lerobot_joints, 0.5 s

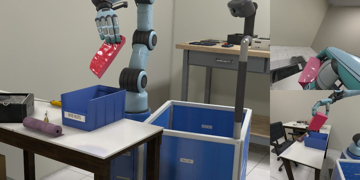R joints -83 -32 25 106 51 44 -54, 162 465 346, -31 21 -93, -35 88 32, 85, tips 19 3 149, 25 105 150, 5 106 149, -15 104 145, -33 103 130. Camera -455 1970 520, 32 -92 -23, -94 -34 2
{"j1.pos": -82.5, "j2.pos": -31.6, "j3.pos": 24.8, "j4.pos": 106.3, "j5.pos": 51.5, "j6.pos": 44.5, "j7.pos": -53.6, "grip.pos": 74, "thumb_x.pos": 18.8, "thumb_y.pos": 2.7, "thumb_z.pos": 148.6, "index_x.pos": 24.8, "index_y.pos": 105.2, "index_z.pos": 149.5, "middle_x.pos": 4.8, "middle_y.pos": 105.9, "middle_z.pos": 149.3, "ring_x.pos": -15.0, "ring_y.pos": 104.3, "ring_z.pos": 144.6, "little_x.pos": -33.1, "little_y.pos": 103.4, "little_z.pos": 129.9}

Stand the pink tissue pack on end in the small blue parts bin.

{"j1.pos": -72.2, "j2.pos": -32.2, "j3.pos": 23.7, "j4.pos": 109.7, "j5.pos": 54.9, "j6.pos": 49.6, "j7.pos": -39.1, "grip.pos": 62, "thumb_x.pos": 18.4, "thumb_y.pos": 12.8, "thumb_z.pos": 149.2, "index_x.pos": 24.8, "index_y.pos": 100.4, "index_z.pos": 149.8, "middle_x.pos": 4.8, "middle_y.pos": 103.6, "middle_z.pos": 149.2, "ring_x.pos": -14.8, "ring_y.pos": 102.2, "ring_z.pos": 144.5, "little_x.pos": -33.1, "little_y.pos": 104.2, "little_z.pos": 130.2}
